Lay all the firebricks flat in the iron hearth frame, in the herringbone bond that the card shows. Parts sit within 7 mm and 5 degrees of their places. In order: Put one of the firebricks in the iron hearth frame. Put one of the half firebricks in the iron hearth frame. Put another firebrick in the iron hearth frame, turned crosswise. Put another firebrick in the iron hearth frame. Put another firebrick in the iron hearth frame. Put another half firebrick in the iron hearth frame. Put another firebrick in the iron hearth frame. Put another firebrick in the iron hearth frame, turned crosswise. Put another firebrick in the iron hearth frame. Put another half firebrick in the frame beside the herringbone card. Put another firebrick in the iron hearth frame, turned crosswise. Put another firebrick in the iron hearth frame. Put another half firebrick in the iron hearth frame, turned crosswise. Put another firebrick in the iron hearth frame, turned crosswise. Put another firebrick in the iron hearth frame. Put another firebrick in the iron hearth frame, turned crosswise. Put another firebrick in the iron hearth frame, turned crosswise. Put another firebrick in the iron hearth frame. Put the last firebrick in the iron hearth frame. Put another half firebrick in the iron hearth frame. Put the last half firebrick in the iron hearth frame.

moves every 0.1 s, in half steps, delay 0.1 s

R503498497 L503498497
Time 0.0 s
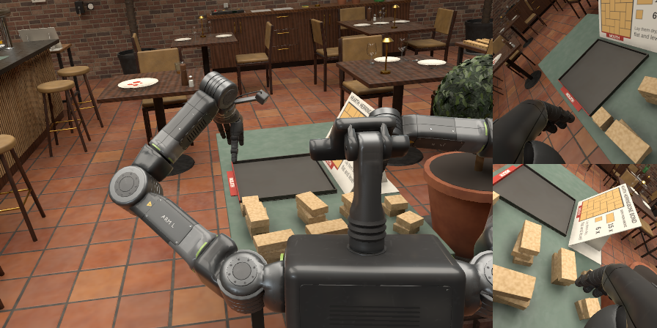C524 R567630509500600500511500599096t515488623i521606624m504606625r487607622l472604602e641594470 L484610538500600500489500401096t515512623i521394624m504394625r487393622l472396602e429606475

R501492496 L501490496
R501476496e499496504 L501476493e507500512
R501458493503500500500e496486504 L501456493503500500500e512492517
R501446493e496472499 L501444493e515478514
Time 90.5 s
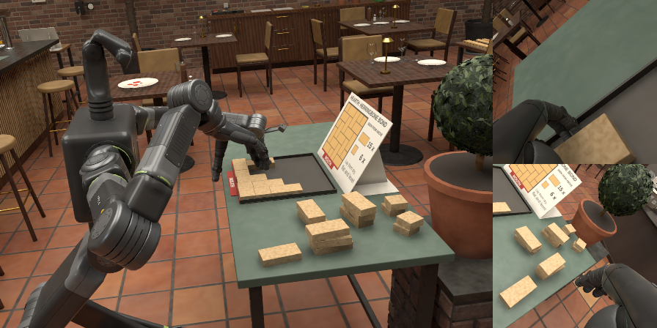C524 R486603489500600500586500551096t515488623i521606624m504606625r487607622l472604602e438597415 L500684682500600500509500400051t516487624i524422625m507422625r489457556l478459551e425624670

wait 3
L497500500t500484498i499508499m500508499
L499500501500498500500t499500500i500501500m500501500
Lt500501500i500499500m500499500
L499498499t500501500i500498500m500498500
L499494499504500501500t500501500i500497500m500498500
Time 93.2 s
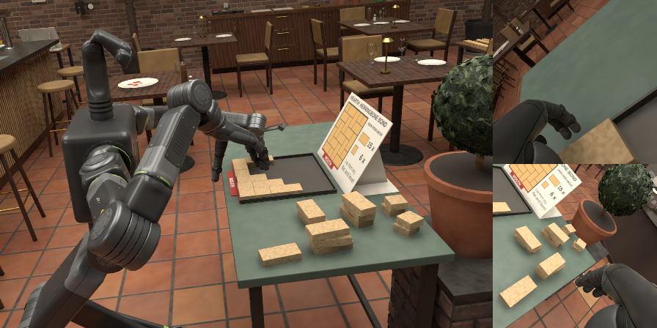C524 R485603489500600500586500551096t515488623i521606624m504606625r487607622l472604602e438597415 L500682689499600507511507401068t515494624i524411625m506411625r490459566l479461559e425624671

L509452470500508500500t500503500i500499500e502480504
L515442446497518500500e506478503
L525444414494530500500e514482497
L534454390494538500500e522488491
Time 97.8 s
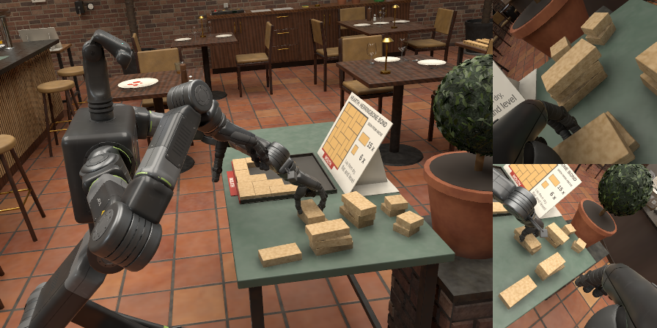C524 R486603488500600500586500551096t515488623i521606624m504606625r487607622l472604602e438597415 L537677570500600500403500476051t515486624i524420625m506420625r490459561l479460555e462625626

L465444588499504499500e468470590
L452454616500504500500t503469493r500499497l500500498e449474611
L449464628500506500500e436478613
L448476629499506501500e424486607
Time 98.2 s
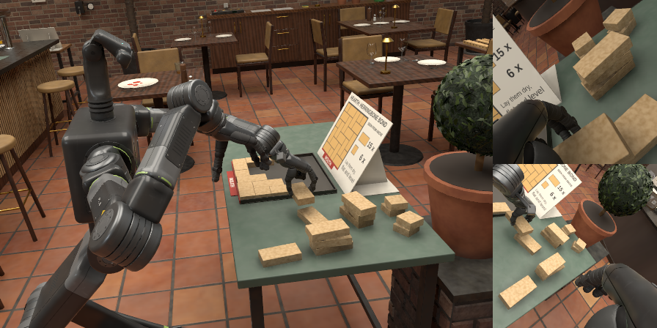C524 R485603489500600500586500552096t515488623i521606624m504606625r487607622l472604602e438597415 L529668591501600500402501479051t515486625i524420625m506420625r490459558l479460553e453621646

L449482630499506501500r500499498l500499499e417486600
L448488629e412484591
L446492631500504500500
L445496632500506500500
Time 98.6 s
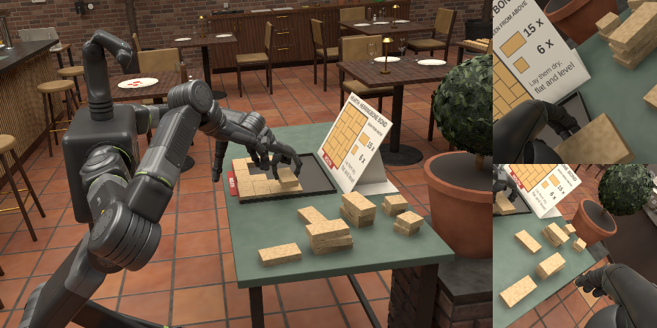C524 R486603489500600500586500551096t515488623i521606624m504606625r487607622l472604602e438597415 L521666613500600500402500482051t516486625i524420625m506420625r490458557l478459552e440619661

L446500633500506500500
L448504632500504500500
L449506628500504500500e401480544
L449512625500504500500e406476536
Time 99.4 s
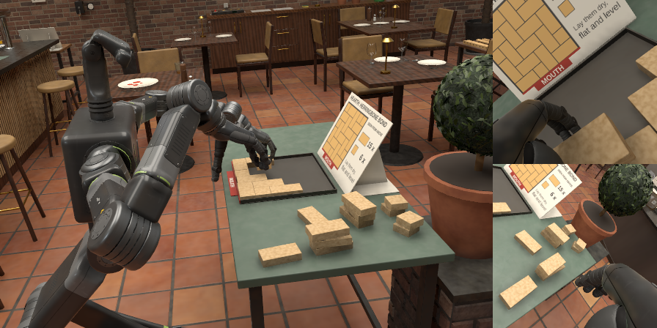C524 R485603489500600500586500551096t515488623i521606624m504606625r487607622l472604602e438597415 L501672662500600500401500489051t516486625i524420625m506420625r490458557l478459552e403613681

L492514517
hold
hold
hold
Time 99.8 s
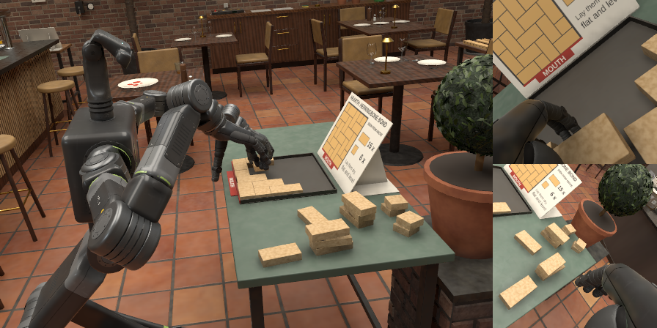C524 R485603489500600500586500551096t515488623i521606624m504606625r487607622l472604602e438597415 L500675666500600500401500489051t516486625i524420625m506420625r490458557l478459552e400613681

hold
hold
L500496497
L501496496
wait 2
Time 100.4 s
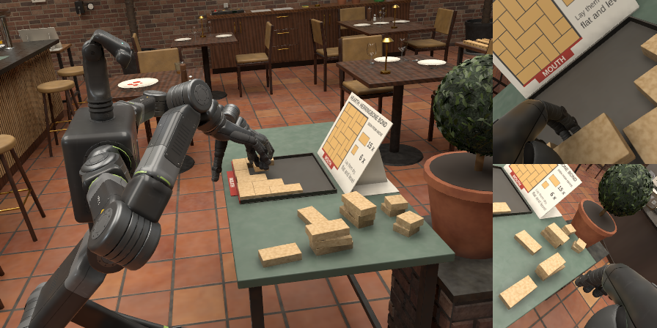C524 R485603489500600500586500551096t515488623i521606624m504606625r487607622l472604602e438597415 L500675666500600500401500489051t516486625i524420625m506420625r490458557l478459552e400613681

hold
L500510500500502500500
L501524501
L500532500
L500528500
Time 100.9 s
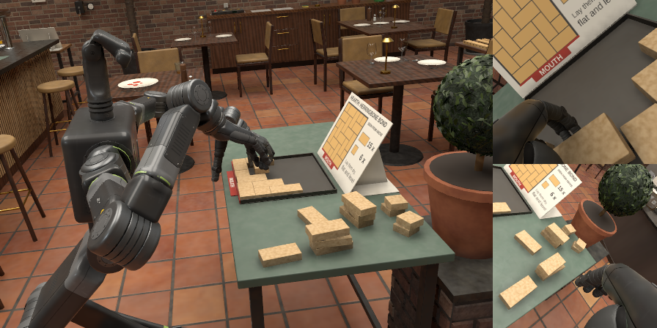C524 R485603489500600500586500551096t515488623i521606624m504606625r487607622l472604602e438597415 L500679666500600500400500490051t516486625i524420625m506420625r490458557l478459552e401614681

L500520500
L500514500
L499506499
L499502499
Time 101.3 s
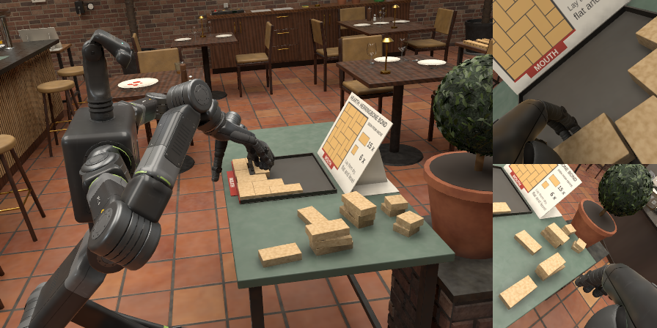C524 R485603489500600500586500551096t515488623i521606624m504606625r487607622l472604602e438597415 L500684666500600500400500490051t516486625i524420625m506420625r490458557l478459552e402616680

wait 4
L500498500
hold
hold
L500500500t500484497i499508499m500508498
L500502500t499500500i500501500m500501500
Lt500501500i500499500m500499500
L499498501500500503500t500501500i500498500m500498500
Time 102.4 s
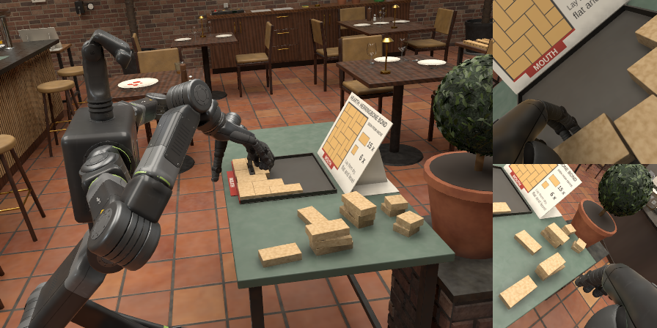C524 R485603489500600500586500551096t515488623i521606624m504606625r487607622l472604602e438597415 L501684666500600500400500490054t515489625i524420625m506420625r490458557l478459552e402616680

L500494500499500513500t500501500i500498500m500498500
L504488501498500523500t500502500i500497500m500497500
L507484498497500530500t500505500i500494500m500494500r500502502l500501502
L504486498497500530500t500504500i500496500m500496500r500502506l501503503
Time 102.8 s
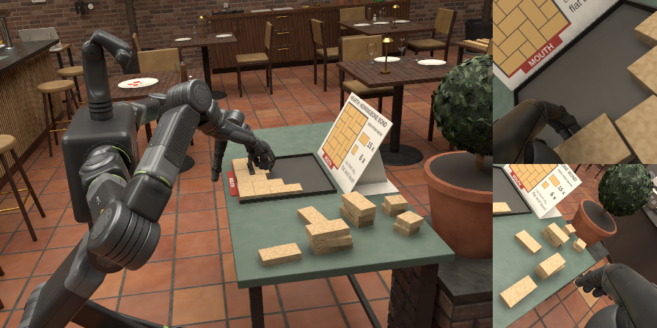C524 R485603489500600500586500551096t515488623i521606624m504606625r487607622l472604602e438597415 L501682666487599499401487490061t515491625i524415625m506415625r490458557l478459552e407616679

L493490496498500520500t500502500i500499500m500499500l501502505
L480494498l500500504
L470496497t500499500r500500502l500500502
L470498497r500500502l500500502
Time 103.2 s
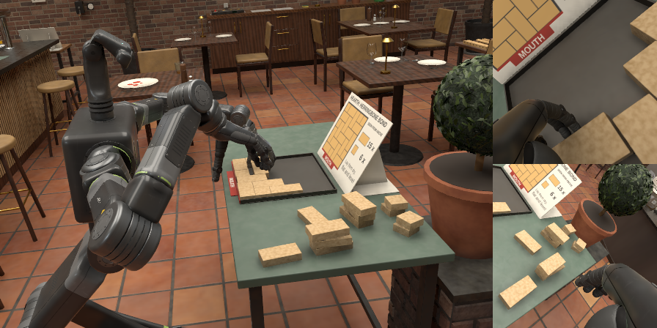C524 R486603489500600500586500551096t515488623i521606624m504606625r487607622l472604602e438597415 L498681666479598498403478490065t515493625i524413625m506413625r490460563l478461557e408615679

L476498497r500500502
L483500498r500500502l501500502
Li499501500r500500502
Li499502500
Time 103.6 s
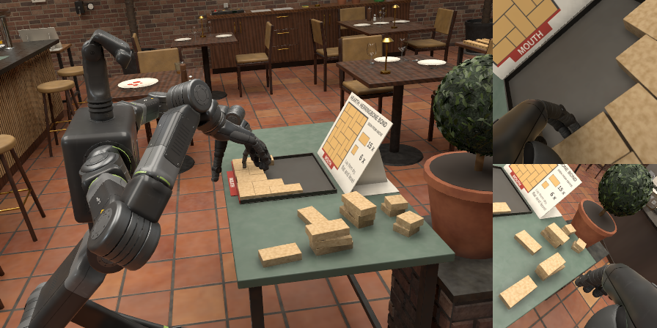C524 R485603489500600500586500551096t515488623i521606624m504606625r487607622l472604602e438597415 L494681665479598498403479490065t515492625i524413625m506413625r490460565l479461559e405615680

L497498500m500502500
hold
Li500503500m500503500
L500494500t500505500i500497500m500497500
L504486501i500496500m500496500
L507462501i500496500m500496500
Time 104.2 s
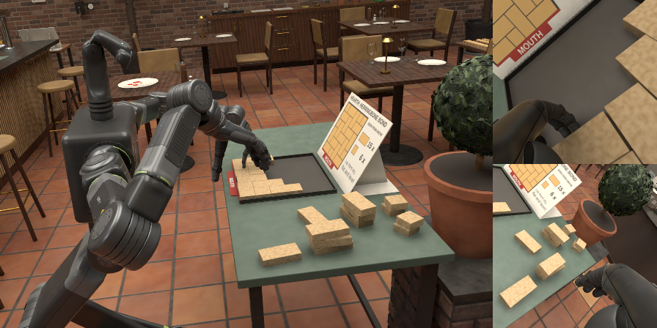C524 R485603489500600500586500551096t515488623i521606624m504606625r487607622l472604602e438597415 L494680665479598498403478490070t515496625i524410625m506410625r490460566l479461559e405615680

L510432501500498497500
L516400501501492490500e493470504
L524378503502486480500e493466504
L536366506505480474500e497468503
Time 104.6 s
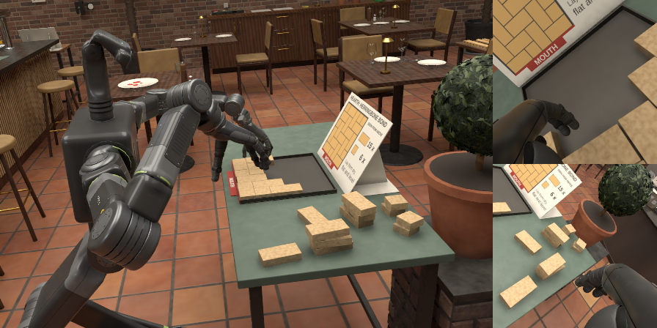C524 R485603489500600500586500552096t515488623i521606624m504606625r487607622l472604602e438597415 L498663666486599498402485485074t515497625i524408625m506408625r490460566l479461559e404610681

L548370507506474473500e515476498
L561378508506468479500e541476492
L571390509502466489500
L567418508500468497500
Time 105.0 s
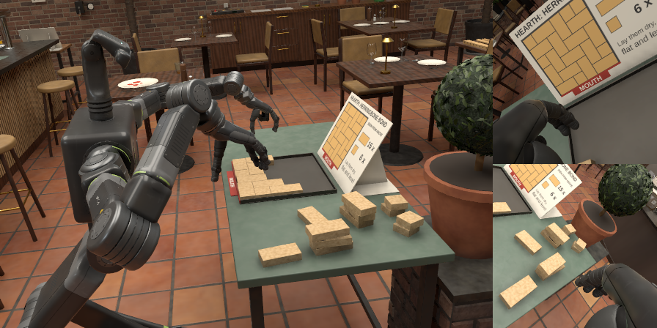C524 R485603489500600500586500551096t515488623i521606624m504606625r487607622l472604602e438597415 L508641667500600499405500468074t515497625i524408625m506408625r490460566l479461559e408606680

L551452507500476500500
L530482503503484500500
L511494502
hold
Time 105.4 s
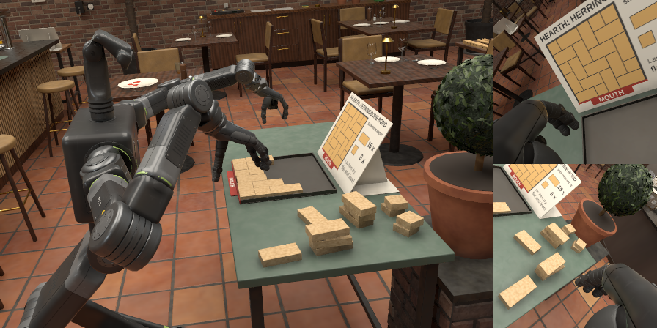C524 R486603489500600500586500551096t515488623i521606624m504606625r487607622l472604602e438597415 L517633668500600500411500454074t515497625i524408625m506408625r490460566l479461559e420603676

hold
hold
B500500499
B502501493
B506502481
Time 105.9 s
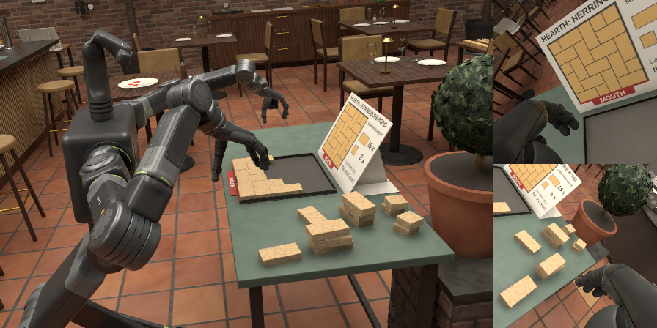C524 R485603489500600500586500551096t515488623i521606624m504606625r487607622l472604602e438597415 L517633668500600500411500454074t515497625i524408625m506408625r490460566l479461559e421603676

B511504467
B515506455
B518507444
B521508436
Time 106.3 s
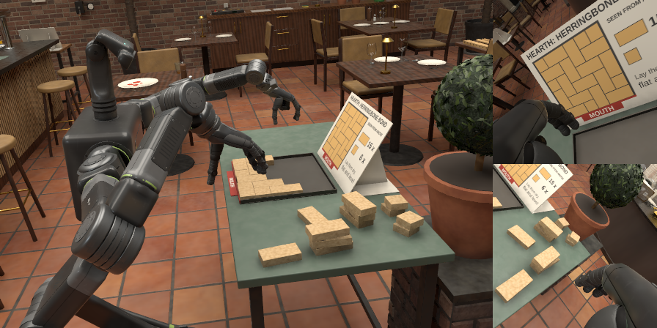C524 R483603482500600500591500542096t515488623i521606624m504606625r487607622l472604602e427597413 L534632657501600500407501464074t515497625i524408625m506408625r490460566l479461559e442603674

B523509428
B525509423
B525509422
B525509423
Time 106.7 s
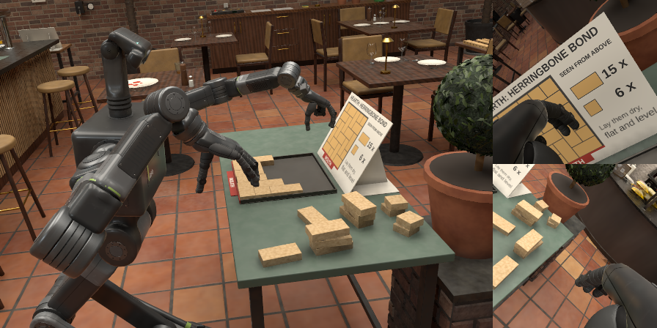C524 R477603469500600500598500522096t515488623i521606624m504606625r487607622l472604602e407597414 L563633630500600500401500484074t515497625i524408625m506408625r490460566l479461559e479603665

B523508427
B522508432
B519507441
B516506452
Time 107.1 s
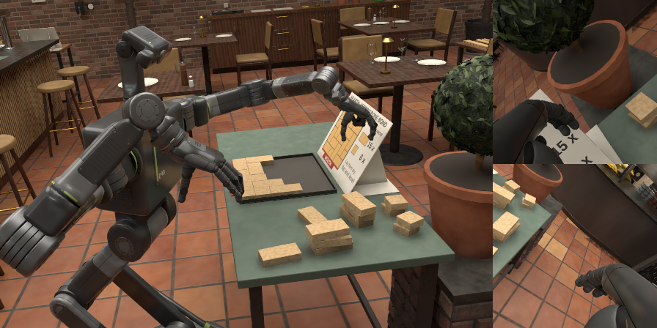C524 R470603458500600500600500504096t515488623i521606624m504606625r487607622l472604602e393597417 L584633600500600500400500503074t515497625i524408625m506408625r490460566l479461559e503603653

B511504465
B507503478
hold
hold
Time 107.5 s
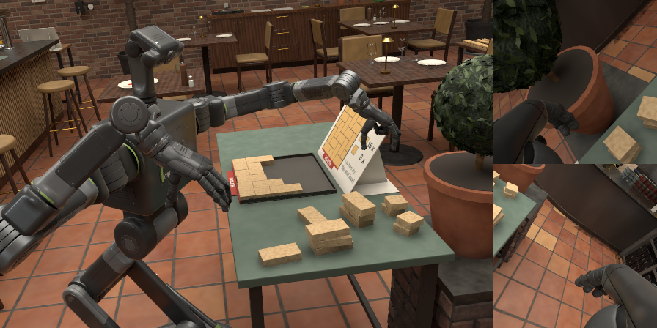C524 R464603453500600500600500492096t515488623i521606624m504606625r487607622l472604602e383597420 L594633581500600500401500514074t515497625i524408625m506408625r490460566l479461559e520603643

hold
hold
hold
L506500497500498500500
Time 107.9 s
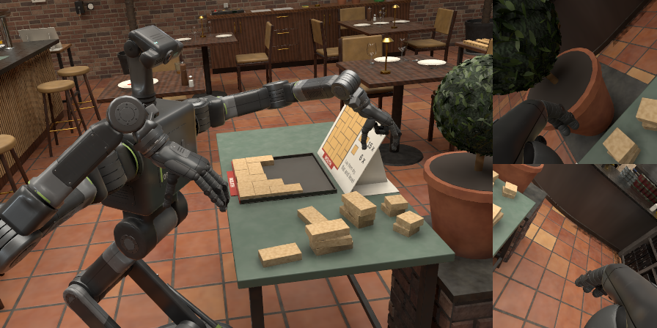C524 R464603453500600500600500492096t515488623i521606624m504606625r487607622l472604602e383597420 L594632581500600500401500514074t515497625i524408625m506408625r490460566l479461559e519603643

L511506494500494500500
L521534489500488500500
L531568485500484500500
L539600482500480500500
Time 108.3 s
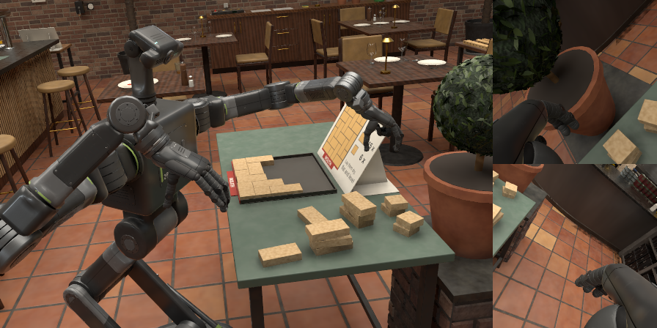C524 R464603453500600500600500492096t515488623i521606624m504606625r487607622l472604602e383597420 L596635580500600500401500510074t515497625i524408625m506408625r490460566l479461559e520603641

L540614480500480500500
L539624482500480500500e518540454
L535618483500482500500
L526598486500486497500
